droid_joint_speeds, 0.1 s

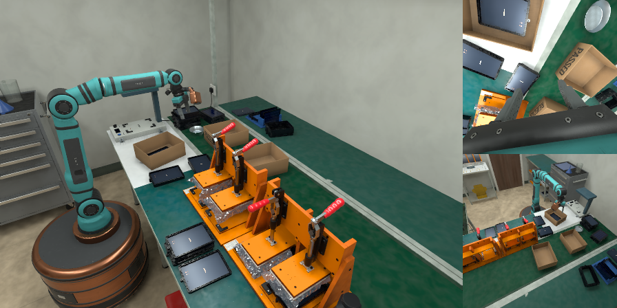R joints -2 -1 92 -5 78 51, 692 -2 293, 18 -9 -98, 74 67 8, 71. Base. Camera 168 -1445 967, 42 73 -54, 86 -51 -1

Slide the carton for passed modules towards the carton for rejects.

[-0.06, 0.36, -0.16, 0.02, 0.02, 0.81, 0.41, 0.000, 0.000, 0.00]
